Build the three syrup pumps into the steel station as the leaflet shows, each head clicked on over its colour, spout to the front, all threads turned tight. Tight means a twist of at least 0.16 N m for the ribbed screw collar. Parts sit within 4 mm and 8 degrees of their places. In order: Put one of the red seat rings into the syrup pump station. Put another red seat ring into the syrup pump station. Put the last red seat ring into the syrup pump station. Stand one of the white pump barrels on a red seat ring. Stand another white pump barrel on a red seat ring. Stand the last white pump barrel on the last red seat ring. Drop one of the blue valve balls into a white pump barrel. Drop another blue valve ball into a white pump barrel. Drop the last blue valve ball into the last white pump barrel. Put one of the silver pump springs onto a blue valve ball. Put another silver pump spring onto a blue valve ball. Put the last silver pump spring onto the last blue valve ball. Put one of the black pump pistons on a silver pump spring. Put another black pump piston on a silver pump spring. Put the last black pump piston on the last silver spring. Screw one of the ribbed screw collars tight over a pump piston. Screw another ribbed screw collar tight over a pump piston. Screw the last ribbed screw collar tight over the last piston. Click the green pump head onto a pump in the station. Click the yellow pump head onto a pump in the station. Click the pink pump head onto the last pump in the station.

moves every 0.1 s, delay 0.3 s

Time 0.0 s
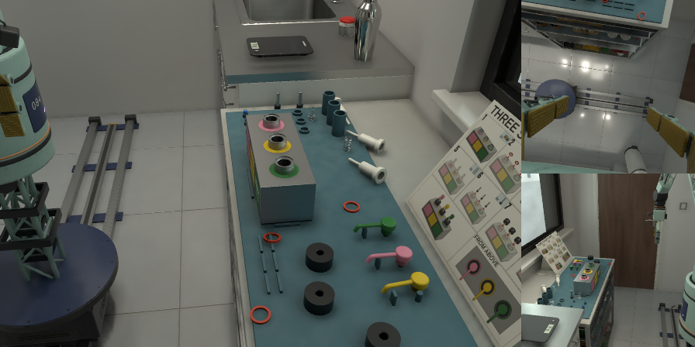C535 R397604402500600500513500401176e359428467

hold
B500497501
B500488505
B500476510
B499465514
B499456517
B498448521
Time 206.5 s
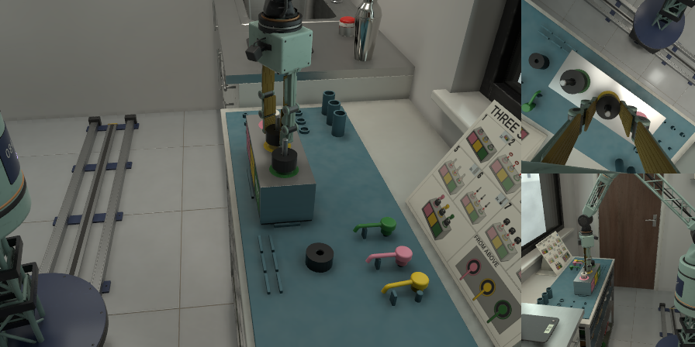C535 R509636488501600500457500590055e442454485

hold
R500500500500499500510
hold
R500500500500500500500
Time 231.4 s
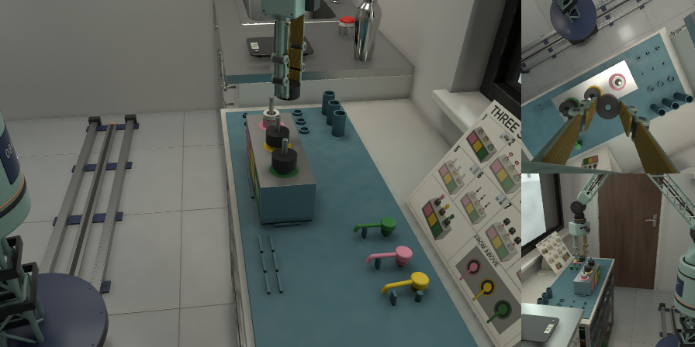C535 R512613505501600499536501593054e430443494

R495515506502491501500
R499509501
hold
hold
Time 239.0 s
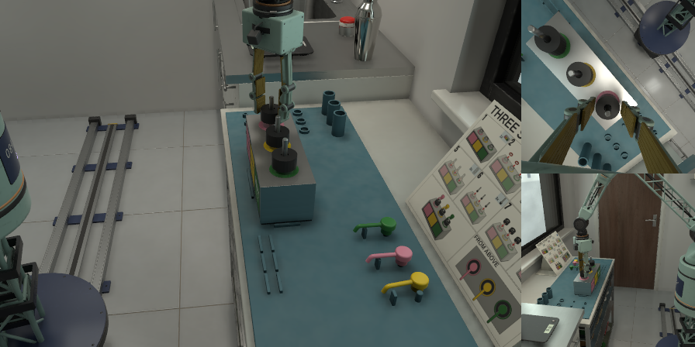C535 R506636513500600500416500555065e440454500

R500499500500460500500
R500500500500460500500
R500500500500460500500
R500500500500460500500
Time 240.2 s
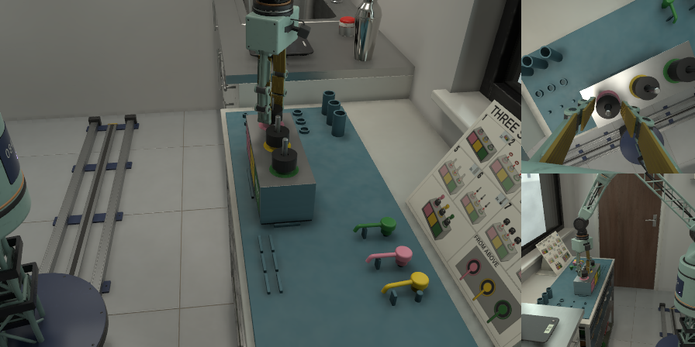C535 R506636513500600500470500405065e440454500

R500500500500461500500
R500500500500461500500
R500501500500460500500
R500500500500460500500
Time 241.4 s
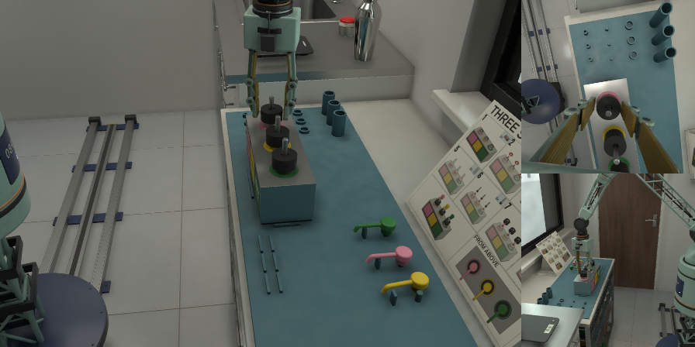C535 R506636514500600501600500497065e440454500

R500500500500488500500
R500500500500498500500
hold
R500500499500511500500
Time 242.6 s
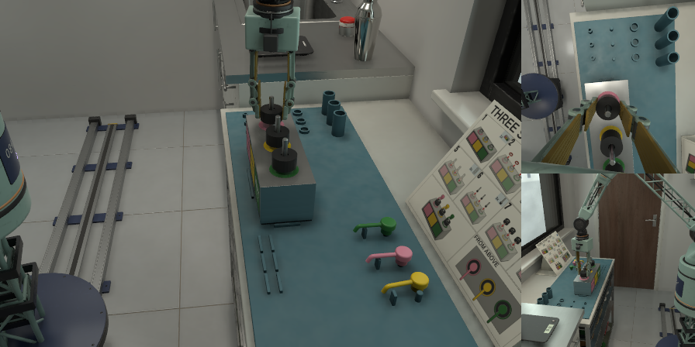C535 R506636514500600501597500475054e440454500

R498500499500541501500
R498500500500541501500
R498500500500540501500
R498500500500540501500
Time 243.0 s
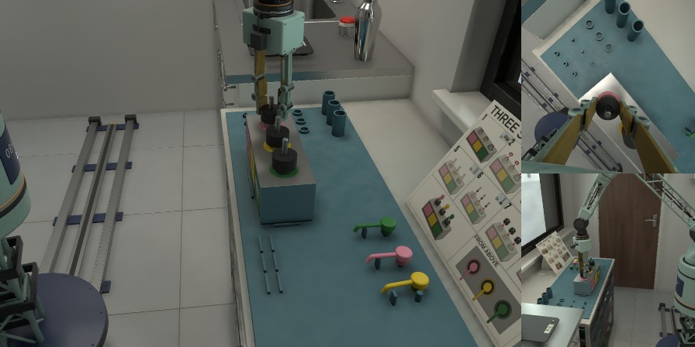C535 R506636514501600501564500423054e440454500

R498500500501541501500
R498500500501542501500
R498500500501541501500
R498500500501540501500
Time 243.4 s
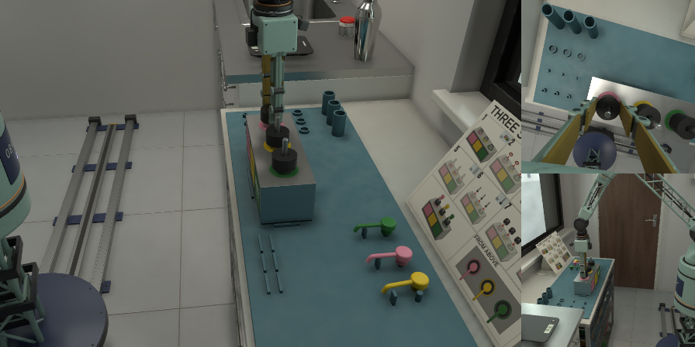C535 R506636513501600500509500400054e440454501

R498500501501541501500
R498500501501541501500
R498500501501541501500
R498500501501541501500
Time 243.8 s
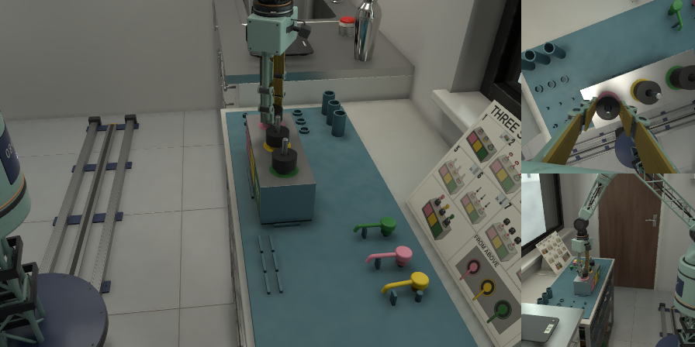C535 R506636513501600500450501414054e440454501

R498500501501541500500
R499500501500541500500
R499500501500541501500
R499500501501541501500
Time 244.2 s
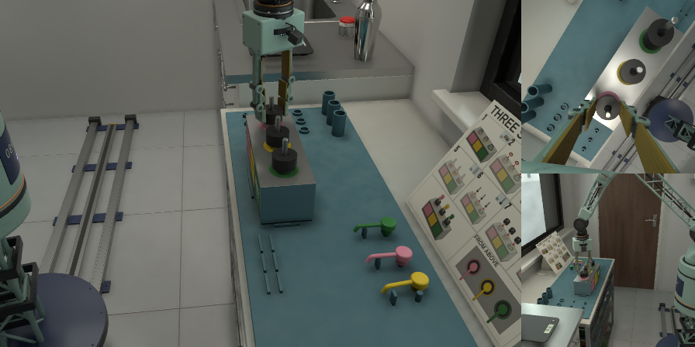C535 R506636513500600500409500459054e440454500

R499500501501541500500
R499500501501541500500
R499500501500541501500
R500500501500540501500
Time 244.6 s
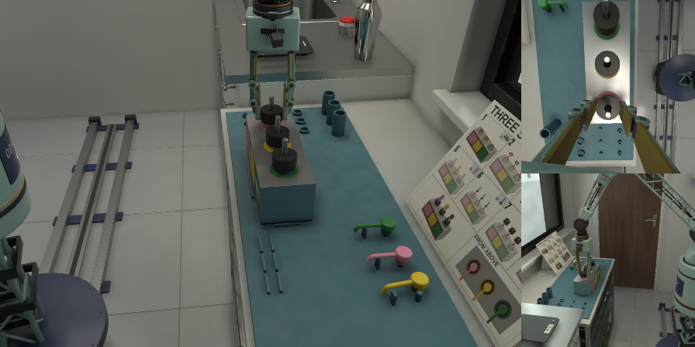C535 R506636513500600501402500519054e440454500

R500500501501540500500
R500500501501539500500
R500499501501527500500
hold
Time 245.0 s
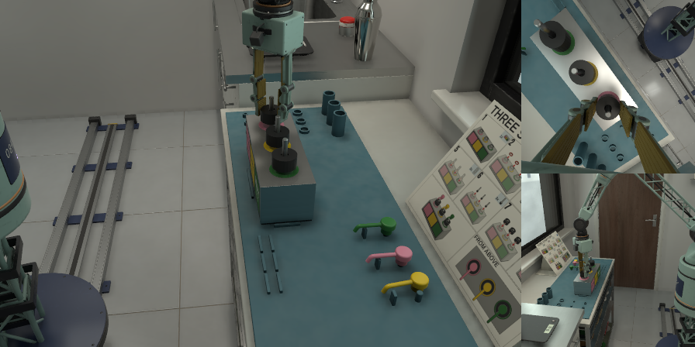C535 R506636513500600500431500572054e440454501

hold
R500499501501500500510
hold
hold
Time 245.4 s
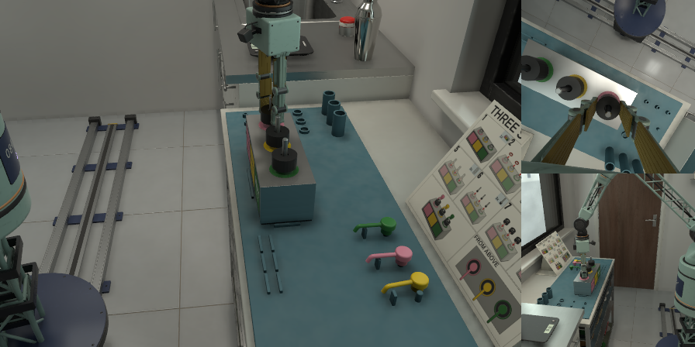C535 R506636513500600500457500590054e440454501

hold
R500500499500499500500
R500501499500486500500
R500500500500470500500
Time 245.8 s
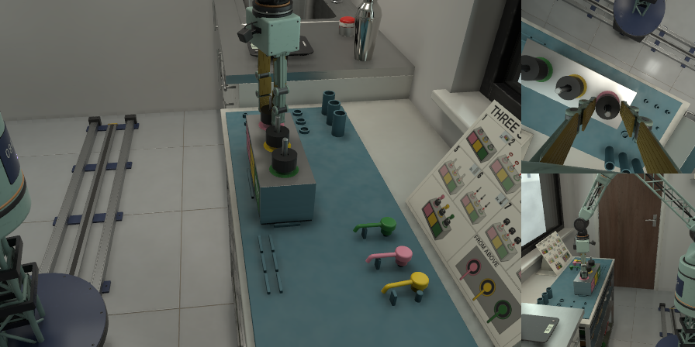C535 R506636514501600501457500590065e440454500

R500500500500461500500
R500500500500459500500
R500500500500460500500
R500500500500461500500
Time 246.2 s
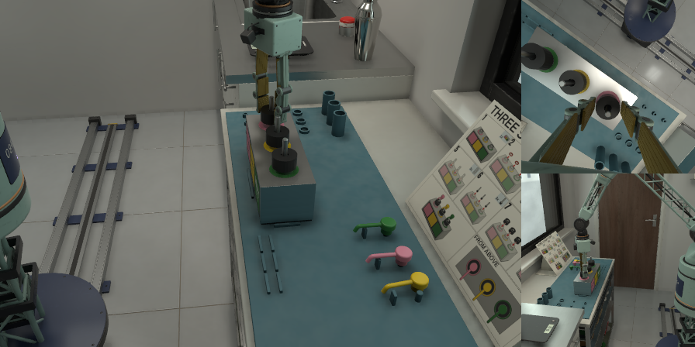C535 R506636513500600501433500574065e440454500

R500500500500460500500
R500500500500460500500
R500500500500460499500
R500500500500460499500
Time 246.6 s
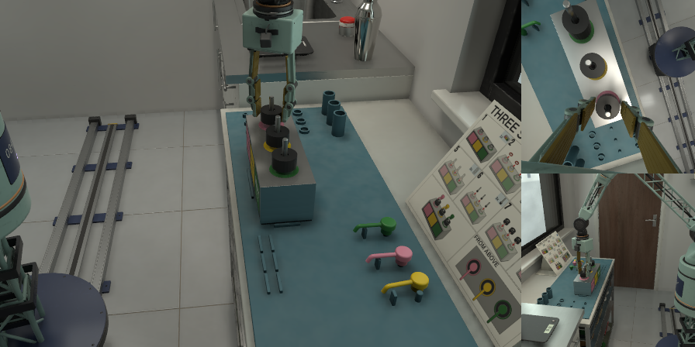C535 R506636513500600501402500521065e440454500

R500500500500460500500
R500500500500460500500
R500500500500460500500
R500500500500460500500
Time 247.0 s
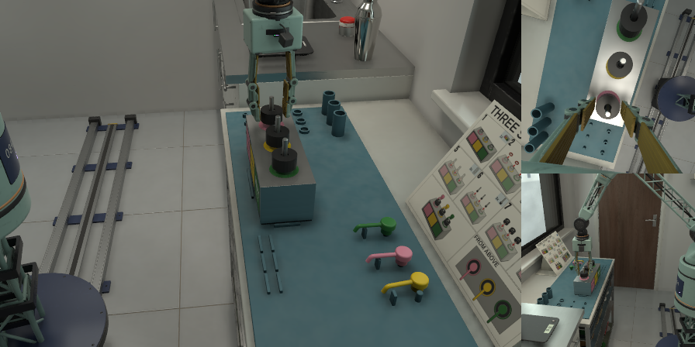C535 R506636513500600501408501460065e440454500

R500500500500460500500
R500500500500460499500
R500500500500461499500
R500500500499460500500
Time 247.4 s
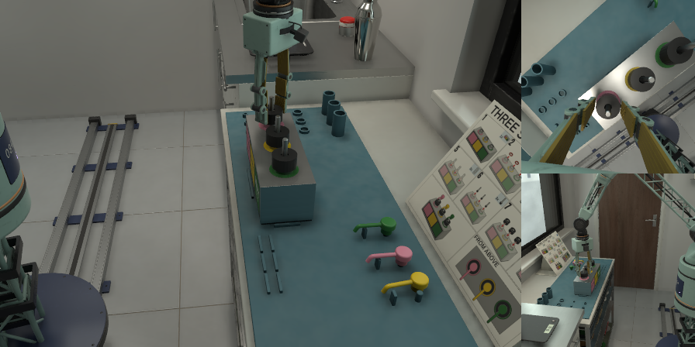C535 R506636513500600501448501415065e440454500

R500500500499460500500
R500500500500460500500
R500500500500460500500
R500500500500460500500
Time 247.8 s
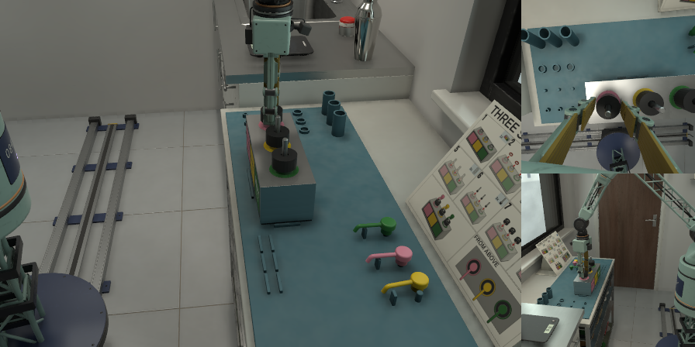C535 R506636513500600500507500400065e440454501

R500500500500461500500
R500500500500460500500
R500500500500460500500
R500500500500460499500
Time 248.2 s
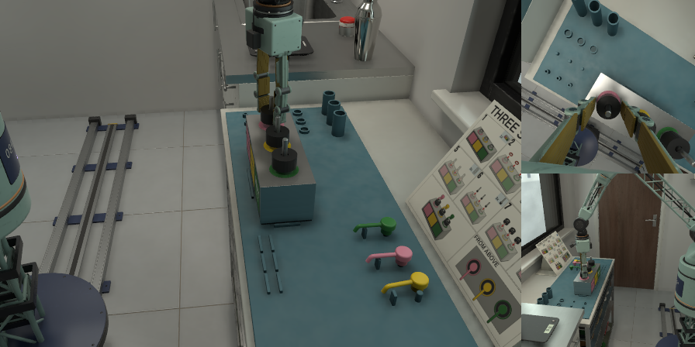C535 R506636513500600500563500422065e440454501

R500500500500460499500
R500500500500460500500
R500500500500461500500
R500500500500461500500
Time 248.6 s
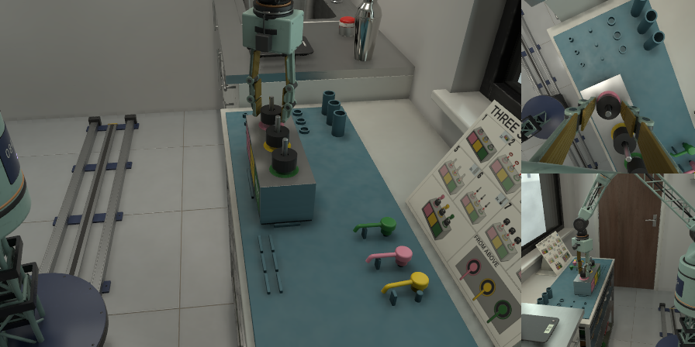C535 R506636513500600500596500473065e440454501

R500500500500463500485
R500500500500477500500
hold
hold
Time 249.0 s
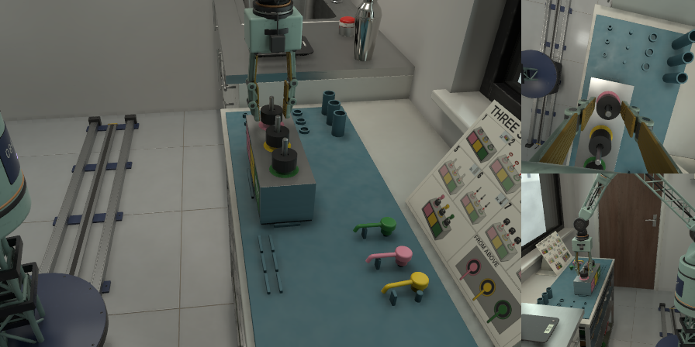C535 R506636513500600501595500533065e440454500

hold
hold
R499500500500503500493
R499500500500517500504
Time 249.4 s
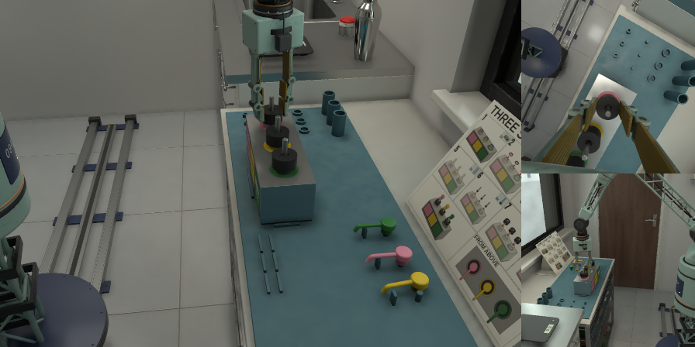C535 R506636513500600501589499545055e440454500

R499500500500532500500
R499500500500539501500
R499500500500540501500
R499500500500541500500
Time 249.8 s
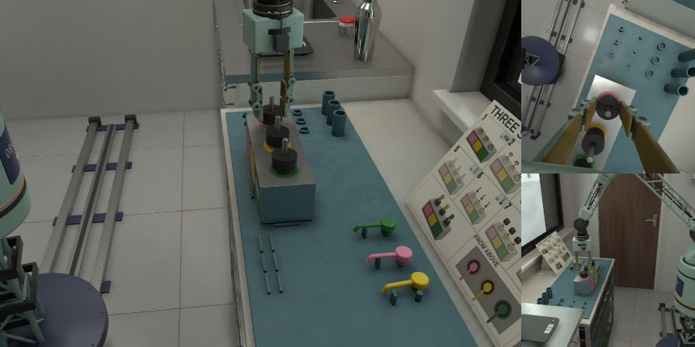C535 R506636513501600500598499521054e440454501

R499500500500541501500
R499500500501540501500
R499500500501540500500
R499500500500541501500
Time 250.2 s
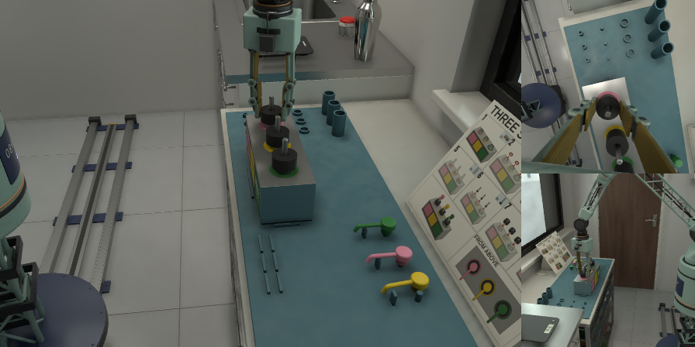C535 R506636514500600500592500461054e440454501

R499500500500541501500
R499500500500540501500
R499500500501540501500
R499500500501541501500
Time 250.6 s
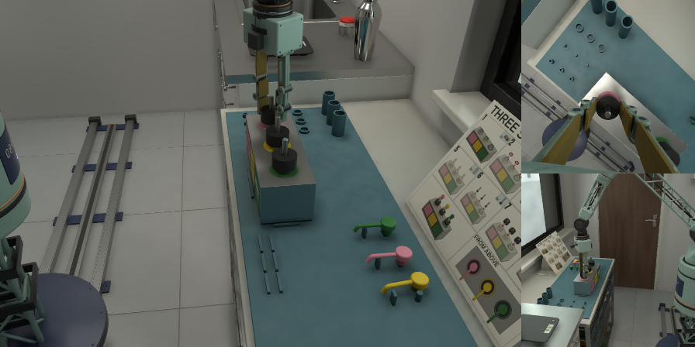C535 R506636513501600500552500415054e440454501

R498500500501540501500
R498500500501540501500
R499500501501541501500
R499500501501541501500
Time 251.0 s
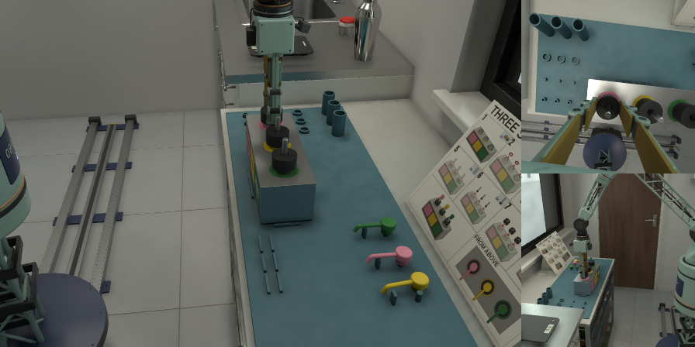C535 R506637513501600500494500400054e440454501

R499500501501540500500
R499500500501540500500
R499500501501540500500
R499500501501541501500
